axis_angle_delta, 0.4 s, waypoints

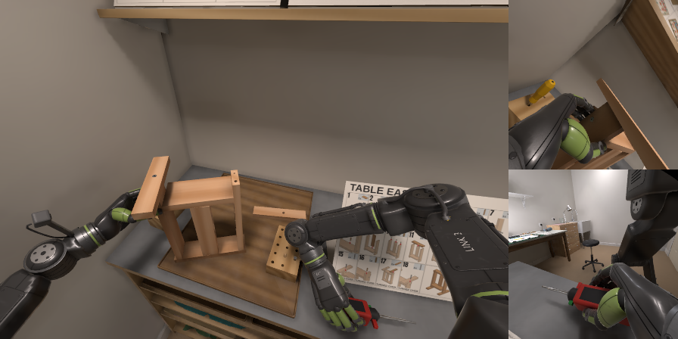R 236 -302 56, -38 -59 -71, -92 34 20, 36, tips 13 20 124, 21 71 126, 4 71 126, -13 71 122, -28 70 109. L 515 139 253, 0 -100 0, -100 0 -1, 53, tips 15 -14 124, 21 -82 125, 4 -82 125, -12 -83 122, -27 -77 109. Base. Head -13 38. Camera 108 -19 638, 77 -17 -61, -22 -98 0

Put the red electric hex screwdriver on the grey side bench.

right position: 0.0 0.0 -1.3; rotation: 0.44 -0.82 0.35 0.4; gripper: 2.1; thumb: 0.2 4.2 -1.7; index: -0.1 -1.9 -0.5; middle: 0.0 -1.2 -0.4; ring: 0.1 -0.7 -0.2; little: 0.1 -0.4 0.0
left position: 0.0 0.0 0.0; rotation: -0.10 0.67 0.74 0.4; gripper: 3.8; thumb: 0.6 -5.2 -2.1; index: -0.1 3.1 -0.7; middle: 0.1 1.9 -0.5; ring: 0.0 0.8 -0.1; little: 0.0 0.0 0.0
base: 0.0 0.0 0.0
